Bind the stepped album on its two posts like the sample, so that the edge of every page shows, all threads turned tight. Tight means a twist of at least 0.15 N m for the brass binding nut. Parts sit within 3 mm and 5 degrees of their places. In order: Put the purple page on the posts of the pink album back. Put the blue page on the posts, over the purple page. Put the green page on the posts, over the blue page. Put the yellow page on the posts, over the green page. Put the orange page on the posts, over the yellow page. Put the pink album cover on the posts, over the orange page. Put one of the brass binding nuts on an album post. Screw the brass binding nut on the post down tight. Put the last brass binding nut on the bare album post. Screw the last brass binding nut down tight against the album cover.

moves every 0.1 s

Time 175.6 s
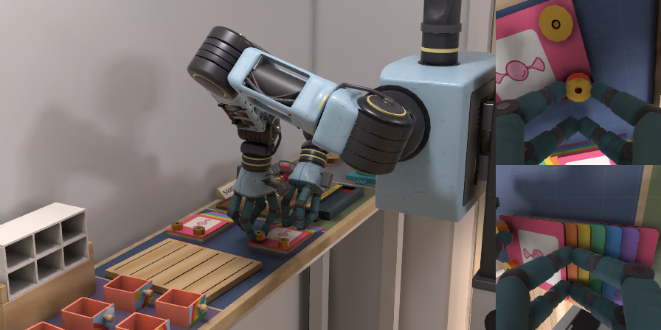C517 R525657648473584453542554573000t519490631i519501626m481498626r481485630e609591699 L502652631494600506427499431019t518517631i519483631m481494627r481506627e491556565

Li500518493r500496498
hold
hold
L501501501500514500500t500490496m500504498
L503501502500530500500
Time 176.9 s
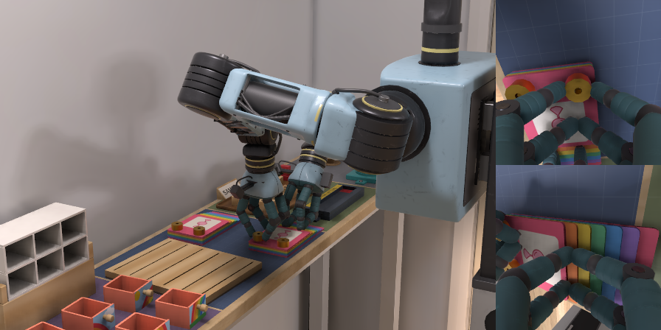C517 R525657648473584453542554573000t519490631i519501627m481498626r481485630e609591699 L508653631506600507428500569019t518517631i519482631m481494627r481506627e486565561

L505501491501572500500
L503501490501572499500
L501501489501572499500
L499501490500572500500
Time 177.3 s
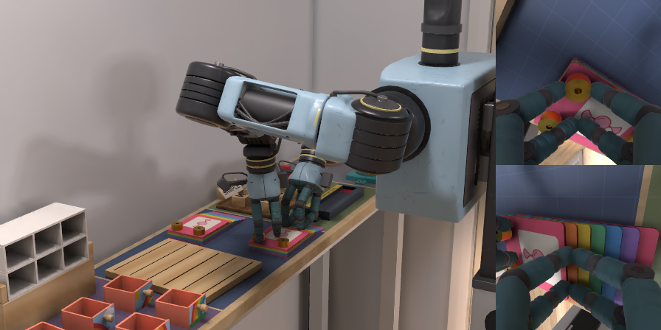C517 R525657648473584453542554573000t519490631i519501627m481498626r481485630e609591699 L510653628509600500505499600019t518517631i519482631m481494627r481506627e485568560

L497501490500572500500
L495501491500572500500
L493501493500571499500e500504501
L491501494500572499500e500501500
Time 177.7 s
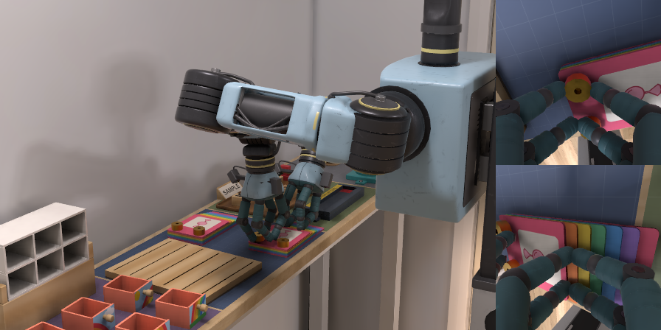C517 R525657648473584453542554573000t519490631i519501627m481498626r481485630e609591699 L508653624506600494578499563019t518517630i519482631m481494627r481506627e485571560

L491501496500572499500
L490501498500572499500
L490501500500572500500
L491501502500572500500
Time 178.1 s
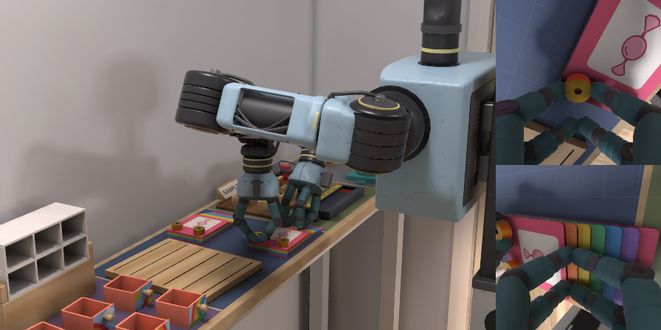C517 R525657648473584454542554573000t519490631i519501627m481498626r481485630e609591699 L505653623500600491600499494019t518517631i519482631m481494627r481506627e485571560

L491501504500572500500
L492501506500572499500e500501500
L494501508500572499500e501499502
L496501509500570500500
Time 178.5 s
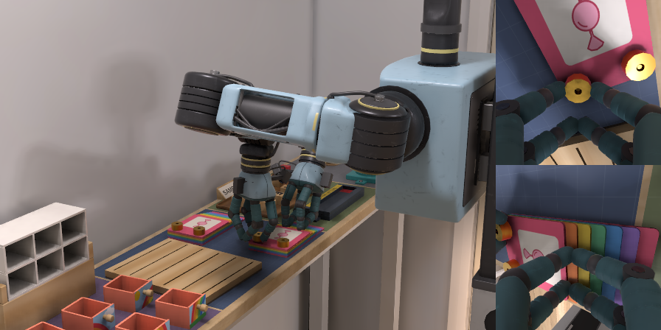C517 R525657648473584453542554573000t519490631i519501627m481498626r481485630e609591699 L501653625493600495552499415019t518517631i519482631m481494627r481506627e484571560

L498501508500562500500
L499501507500551500500t500492497i500515494m500504498r500496498
L500501504500532500500t500497499i500505498m500501499r500499499
L500501502500515500500t500501500i500499500m500499500r500501500
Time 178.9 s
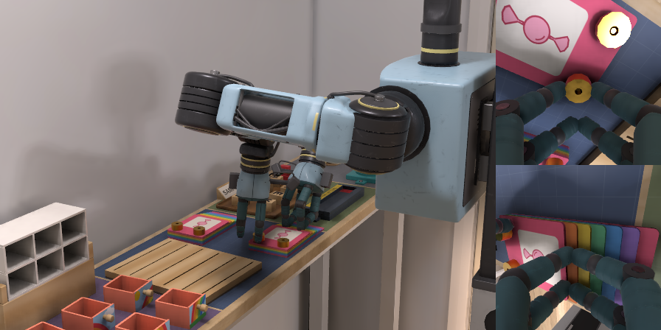C517 R525657648473584453542554573000t519490631i519501626m481498626r481485630e609591699 L501653628492600500492499400020t518518631i519482631m481493627r481507627e484572560

L500501500500503500500t500503500i500497500m500497500r500503500
L500500499500496500500t500505500i500495500m500495500r500505500
L500496497500484500500t500507500i500494500m500488502r500512502
L501492494500469500500t500503500m500488503r500512503
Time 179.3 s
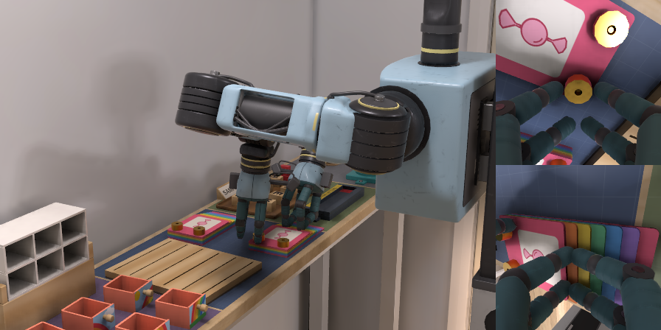C517 R525657648473584453542554573000t519490631i519501626m481498626r481485630e609591699 L501653628492600500495499400030t518523631i519477631m481488628r481512628e484572560

L501490492500451500500i500498500m500489503r500511503
L503491491500439500500m500493502r500507502
L505494491500431500500i500501500
L507497492500428500500e501495501
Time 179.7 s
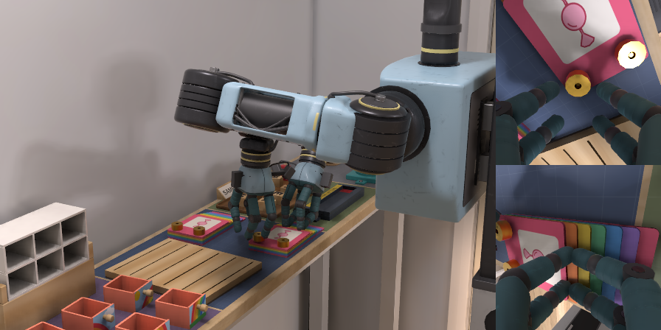C517 R525657648473584453542554573000t519490631i519501627m481498626r481485630e609591699 L502650625494600495557499418033t518524631i519475631m481478630r481522630e484570559

L509499493499428500500
L510500495499428500500
L510500497499428500500m500499500
L510500500500427500500r500501500
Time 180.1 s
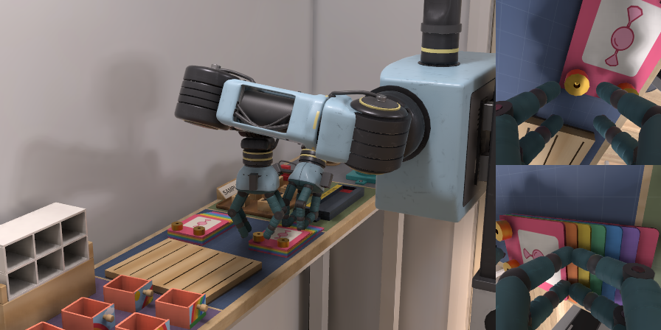C517 R525657648473584453542554573000t519490631i519501626m481498626r481485630e609591699 L505650624500600491599499489032t518524631i519476631m481477631r481523631e485569559

L510500502500427500500
L509500504500427500500e501496501
L508500506499428500500e502493502
L507500508499428500500
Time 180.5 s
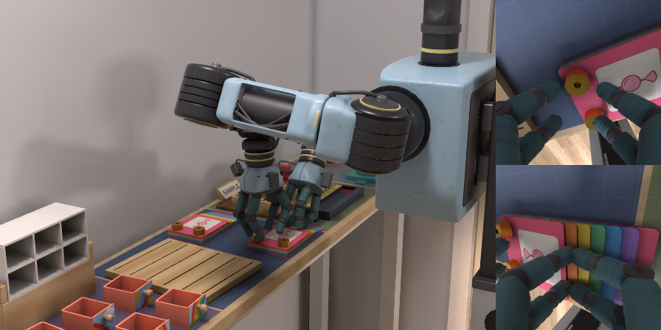C517 R525657648473584453542554573000t519490631i519501627m481498626r481485630e609591699 L508650625507600494572499569032t518524631i519476631m481476631r481524631e485568559

L505500509500428500500
L502500510500427500500
L500500510500427500500
L498500510500427500500
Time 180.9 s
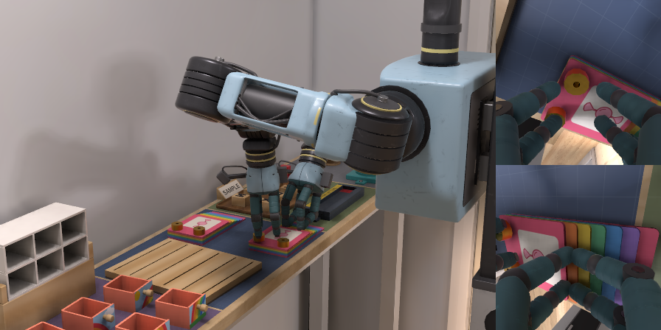C517 R525657648473584453542554573000t519490631i519501627m481498626r481485630e609591699 L510650629509600501494499600032t518524631i519476631m481476631r481524631e485566560

L496500509500428500500
L494500507500428500500e506486505
L491500506500428500500e507484506
L490500504500427500500
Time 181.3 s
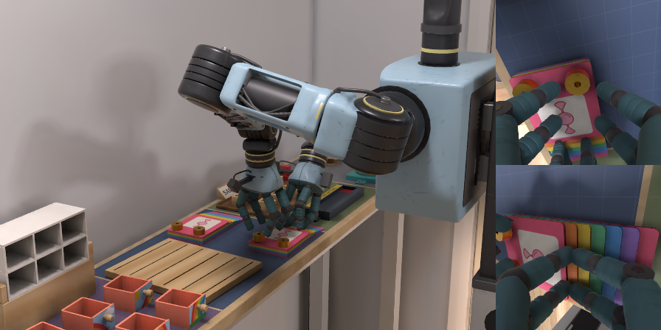C517 R525657648473584453542554573000t519490631i519501627m481498626r481485630e609591699 L508650632505600508420499560032t518524631i519476631m481476631r481524631e487561561

L489500502500427500500
L489500500499427500500
L490503498500428500500
L490505496500429500500
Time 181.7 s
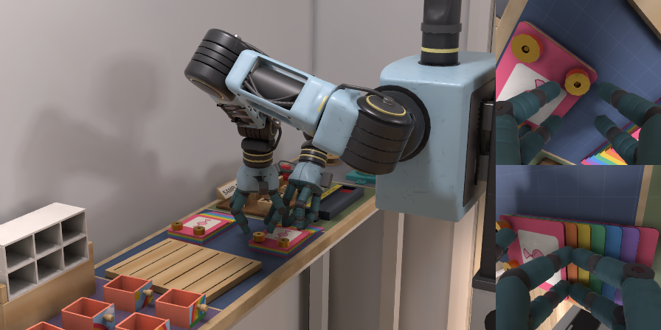C517 R525657648473584453542554573000t519490631i519501626m481498626r481485630e609591699 L504650632498600508403500478032t518524631i519476631m481476631r481524631e490556564

L492509495500437500500
L494510494500448500500
L497507496500468500500
L498503498500484500500
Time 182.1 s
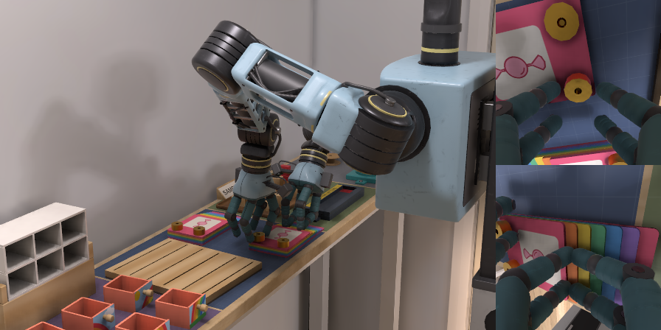C517 R525657648473584453542554573000t519490631i519501626m481498626r481485630e609591699 L502653631493600505436500423032t518524631i519476631m481476631r481524631e493554567

L499501499
hold
hold
L501498499500501500500t500496500i500505500m500504500r500496500
L501496499500502500500
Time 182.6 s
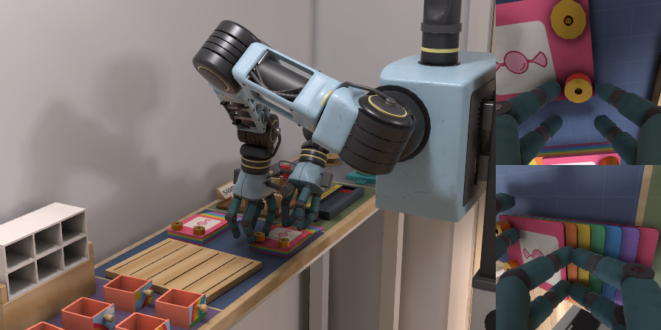C517 R525657648473584453542554573000t519490631i519501626m481498626r481485630e609591699 L501653631493600505439500421030t518523631i519477631m481477631r481523631e493554567

L501496499t500496500r500496500
L501498499500503500500t500496500i500505500m500504500r500496500
L501499500500504500500t500496500m500504500r500496500
L501500500500508500500t500501500i500499500r500496500
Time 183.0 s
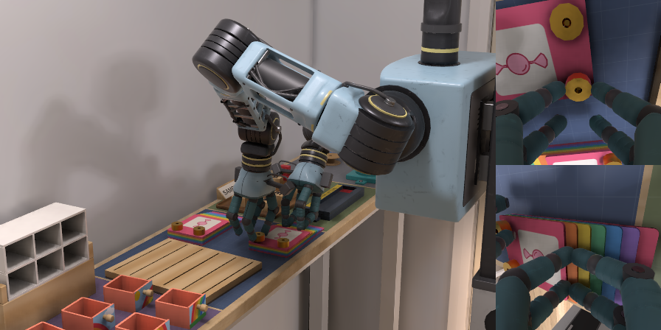C517 R525657648473584453542554573000t519490631i519501626m481498626r481485630e609591699 L502652631493600505437499422022t518519631i519481631m481481631r481519631e493554567

L502500501500519500500t500498499i500504498m500502499
L504500502500532500500t500493498i500512496m500508497r500492497
L506500503500548500500t500488496i500518493m500514494r500486494
L507500503500561500500i500518493m500514495r500487494e492511494
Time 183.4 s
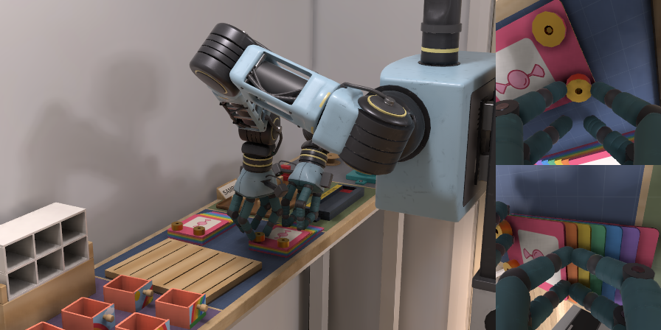C517 R525657648473584453542554573000t519490631i519501626m481498626r481485630e609591699 L503652631495600507415499447020t518518631i519482631m481489628r481511628e491555566

L509500502500568499500t500488496i500519493r500490496e491513493
L510500501500571500500i500518493r500495498
L510500499500572500500t500488496
L510500496500572500500
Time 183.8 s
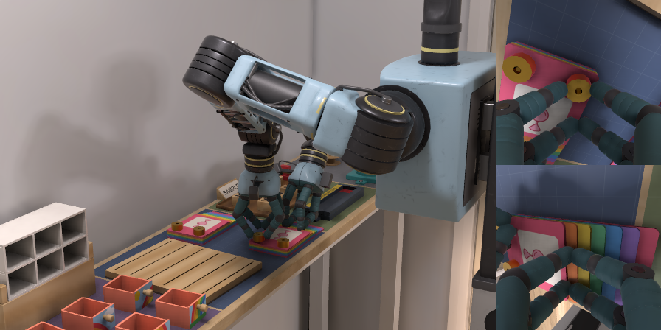C517 R525657648473584453542554573000t519490631i519501627m481498626r481485630e609591699 L506653632501600508404499527019t519518631i519483631m481494627r481506627e489560563

L509500494500572499500
L508500492500572499500
L506500491500572499500
L504500490500572500500
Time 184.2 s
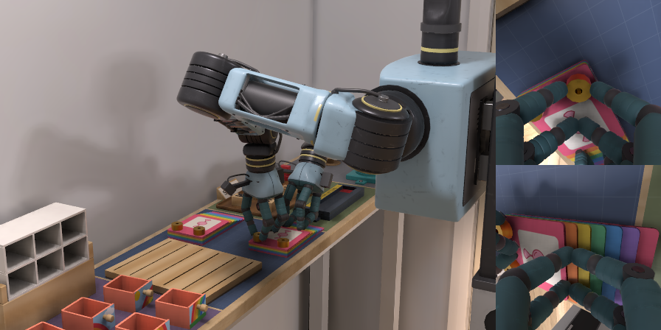C517 R525657648473584453542554573000t519490631i519501626m481498626r481485630e609591699 L509653630507600505448500585019t519518631i519483631m481494627r481506627e486565561

L502500489500572500500
L500500489500572500500e499506500
L498500489500572500500
L496500490500572500500
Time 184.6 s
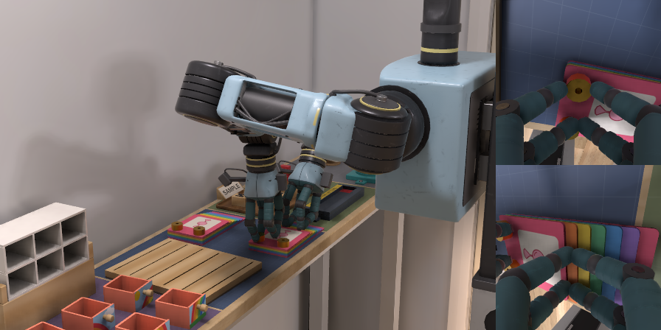C517 R525657648473584453542554573000t519490631i519501626m481498626r481485630e609591699 L509653627508600498531500595019t519518631i519483631m481494627r481506627e485568560

L494500491500572499500
L492500493499572499500
L491500495499572500500
L490500497500572500500e500501500
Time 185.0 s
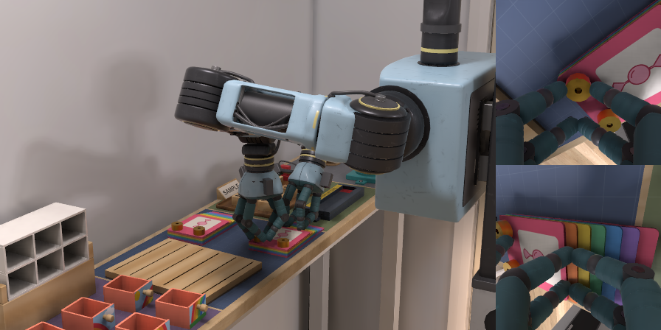C517 R525657648473584453542554573000t519490631i519501626m481498626r481485630e609591699 L506653624503600492596500529019t519517631i519482631m481494627r481506627e485570560

L490500499500572500500e501499502
L490500501500572500500
L490500504500572500500
L492500506500572500500
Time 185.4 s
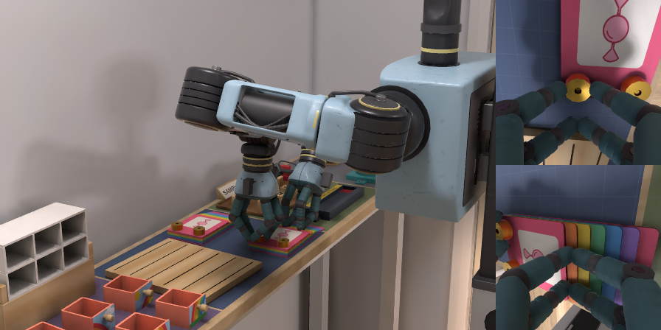C517 R525657648473584453542554573000t519490631i519501626m481498626r481485630e609591699 L503653624496600492589500455019t519517631i519482631m481494627r481506627e485570560

L493500507500572500500
L495500508500570500500
L497500508500562500500
L498500507500551500500t500491497i501514495m500504498r500496498
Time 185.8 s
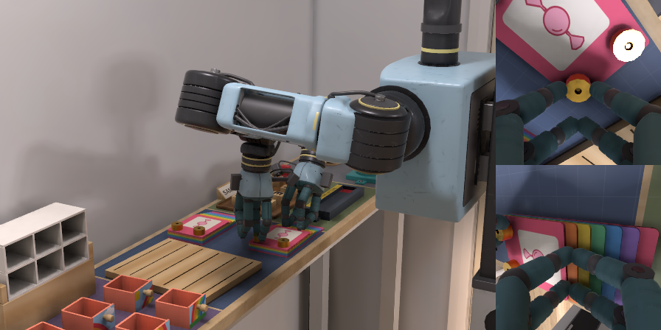C517 R525657648473584453542554573000t519490631i519501626m481498626r481485630e609591699 L501653627492600498526500403019t519517631i519482631m481494627r481506627e484571560

L499500504500531500500t500497499i500505498m500501499r500499499
Lt500501500i500499500m500499500r500501500
L500500500500502500500t500503500i500497500m500497500r500503500
L500499499500496500500t500505500i500495500m500495501r500505501e501496501
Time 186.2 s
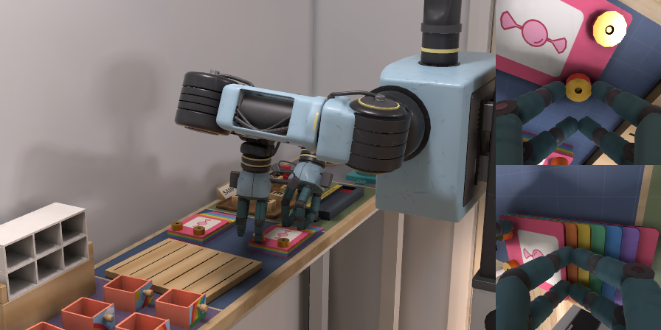C517 R525657648473584453542554573000t519490631i519501626m481498626r481485630e609591699 L501653628491600501490500400023t519520631i519480631m481492627r481508627e484571559

L500496497500483500500t500506500i500494500m500489503r500511503
L500493495500469500500t500503500i500497500m500488503r500512503
L502491492500451500500m500489503r500511503
L503491491500439500500m500493502r500507502
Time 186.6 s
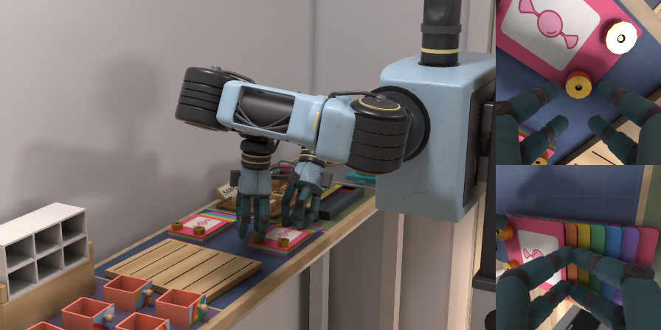C517 R525657648473584453542554573000t519490631i519501626m481498626r481485630e609591699 L501651627492600499513500401032t519524631i519476631m481482629r481518629e485569559

L505494490500431500500m500495501r500504501
L507497491500428500500e501495501
L508499493500428500500r500502500
L509500495500428500500
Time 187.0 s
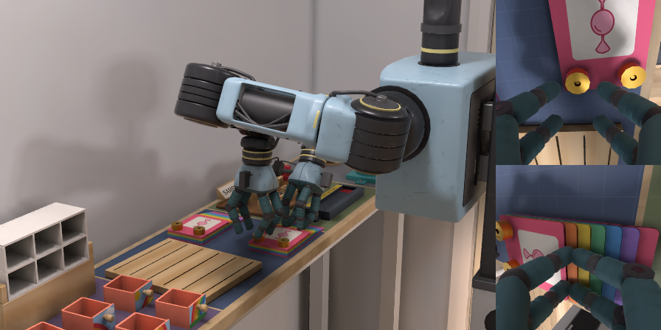C517 R525657648473584453542554573000t519490631i519501626m481498626r481485630e609591699 L503649624496600493587500451032t519524631i519476631m481476631r481523631e485568559

L510500498500428500500
L510500500500427500500
L510500502500427500500
L509500504500427500500e502494502
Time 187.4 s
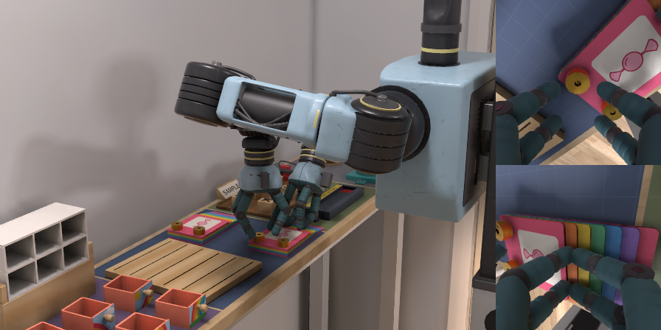C517 R525657648473584453542554573000t519490631i519501626m481498626r481485630e609591699 L507649624503600493594500534032t519524631i519476631m481476631r481524631e485568559

L508500505500428500500
L506500507500428500500
L505500508500428500500
L502500510500427500500
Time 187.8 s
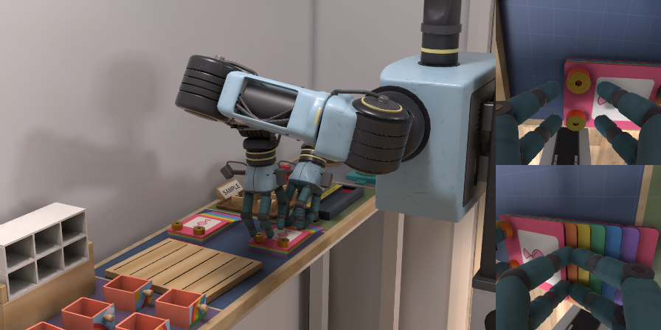C517 R525657648473584453542554573000t519490631i519501626m481498626r481485630e609591699 L509649626508600498535499594032t519524631i519476631m481476631r481524631e485565560

L500500510500427500500
L498500510500427500500
L496500509500428500500e506486505
L494500508500428500500
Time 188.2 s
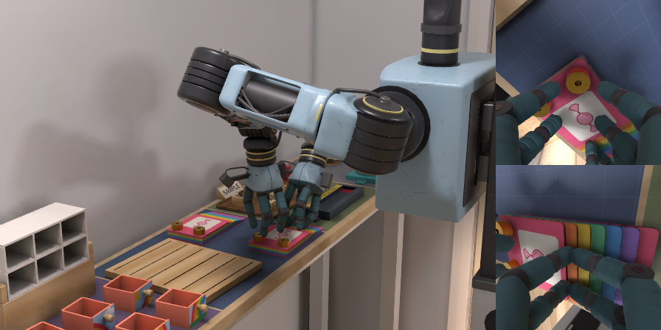C517 R525657648473584453542554573000t519490631i519501626m481498626r481485630e609591699 L509649630507600504460500592032t519524631i519476631m481476631r481524631e487562561

L492500506500427500500
L491500504500427500500
L490500502500427500500
L490500501500428501500
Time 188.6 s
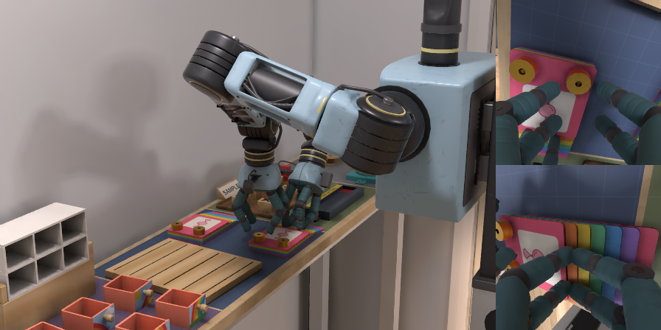C517 R525657648473584453542554573000t519490631i519501626m481498626r481485630e609591699 L507649632502600508404500529032t519524631i519476631m481476631r481524631e490557563

L490503499500428501500
L490506496500429500500
L491509495501437500500e513489512
L493510494501448500500
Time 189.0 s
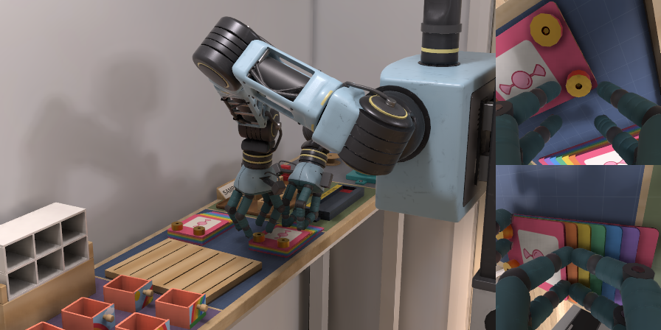C517 R525657648473584453542554573000t519490631i519501626m481498626r481485630e609591699 L503651631495600506420500440032t519524631i519476631m481476631r481524631e494552567

L496507496500468500500
L499504497500484500500
L500501499
hold
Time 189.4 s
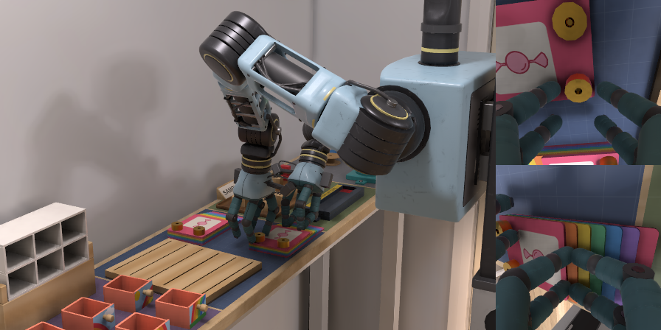C517 R525657648473584453542554573000t519490631i519501626m481498626r481485630e609591699 L502653630493600505441500419032t519524631i519476631m481476631r481524631e496551569

hold
L500498500500501500500t500496500i500505500m500504500r500496500
L500497500500502500500
L500497500500502500500t500496500i500505500m500504500r500496500
L500499500500503500500t500496500i500505500m500504500r500496500
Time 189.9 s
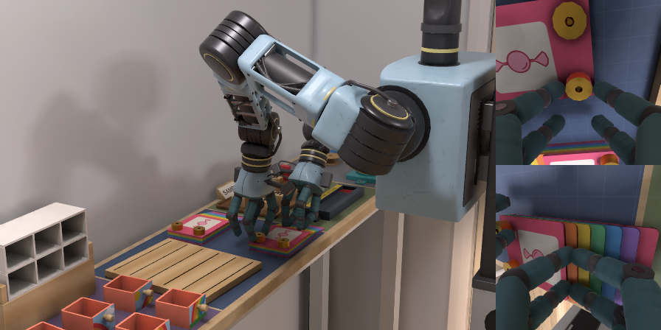C517 R525657648473584453542554573000t519490631i519501626m481498626r481485630e609591699 L502652631493600505440500420024t519520631i519480631m481480631r481521631e496551568

L500500500500504500500t500496500i500504500m500504500r500496500
L501500500500507500500t500501500i500501500m500504500r500496500
L502500501500518500500t500496499i500507498m500505499r500495499
L504500502500532500500t500492497i500514495m500511496r500490496
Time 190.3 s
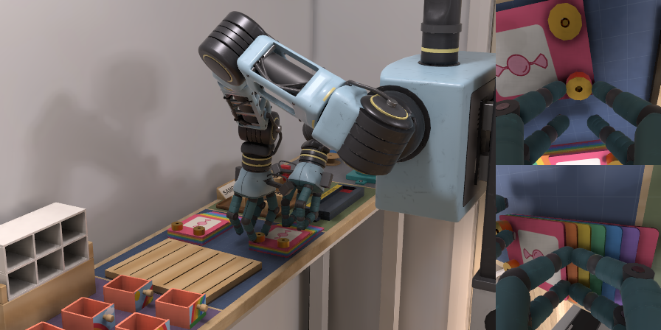C517 R525657648473584453542554573000t519490631i519501626m481498626r481485630e609591699 L502652631493600505432500426022t519519631i519482631m481484631r481516631e495551568

L506500503500549500500t500488495i500518492m500515493r500485493
L508501503500561500500r500488495
L509500502500568499500t500488496i500519493m500508497r500492497
L510501500500571499500m500505498
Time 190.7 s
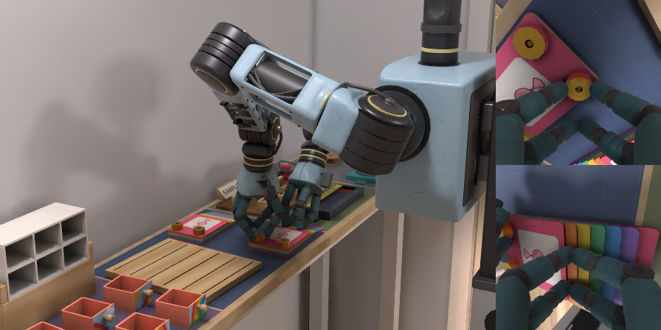C517 R525657648473584453542554573000t519490631i519501626m481498626r481485630e609591699 L505652632498600508402500483018t519517630i519483631m481494626r481506627e491555565

L510500498500571499500
L509501496500572500500
L508501494500572500500
L507501492500572500500
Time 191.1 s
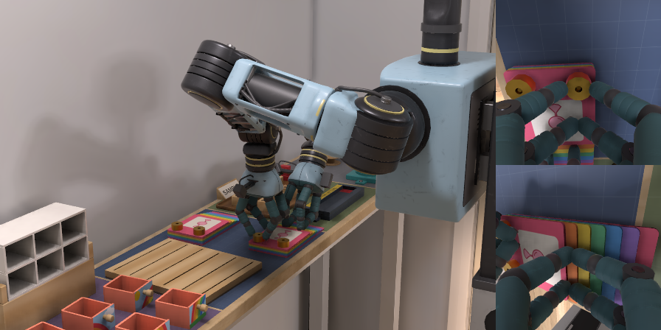C517 R525657648473584453542554573000t519490631i519501626m481498626r481485630e609591699 L508652632504600507416500554018t519517630i519483631m481494627r481506627e488561563

L505501491500572499500
L503500490500572499500e496510496
L501501489500572499500
L499501489500572499500
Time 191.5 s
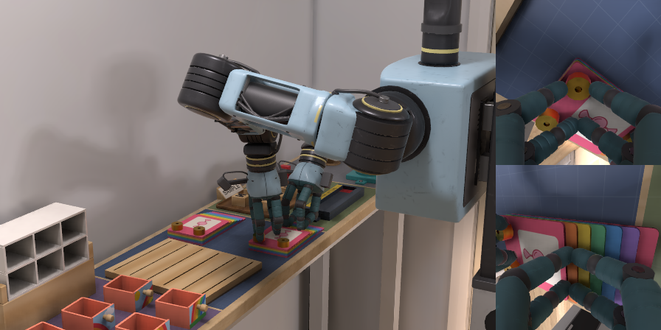C517 R525657648473584453542554573000t519490631i519501626m481498626r481485630e609591699 L510652628508600501486500599018t519517630i519483631m481494627r481506627e486565561

L497501490500572499500
L495501491500572500500
L493501492500572500500
L492501494500572500500e500502501
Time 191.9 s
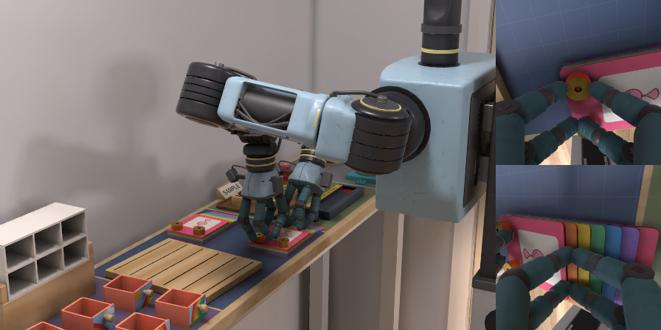C517 R525657648473584453542554573000t519490631i519501627m481498626r481485630e609591699 L508652625505600494574500568018t519517630i519482631m481494627r481506627e485568560

L490500495500572499500
L490501497500571499500
L490501500500571499500t499490497i500520492
L490501502500572500500
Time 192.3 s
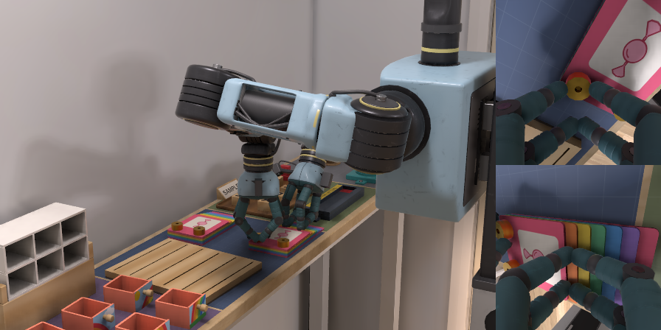C517 R525657648473584453542554573000t519490631i519501627m481498626r481485630e609591699 L505652623499600492599500489018t519517630i519483631m481494627r481506627e485569560

L491501504500572500500
L492501506500572500500e501500502
L494501507500572500500
L495500508500571500500
